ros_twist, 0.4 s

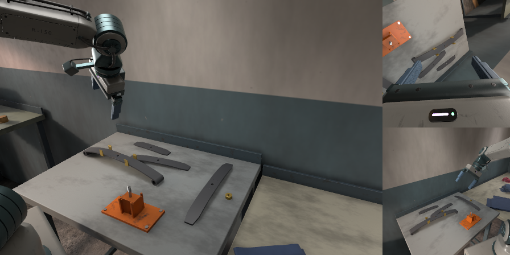R 398 111 365, 9 58 -81, 2 81 58, 110. Base. Camera 111 -562 575, 62 67 -41, 72 -69 -3

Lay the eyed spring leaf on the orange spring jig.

twist: {linear: {x: 0.088, y: 0.045, z: -0.055}, angular: {x: 0.11, y: 0.55, z: -0.59}}
gripper: {position: 0.110}
cmd_vel: {linear: {x: 0.000, y: 0.000}, angular: {z: 0.000}}
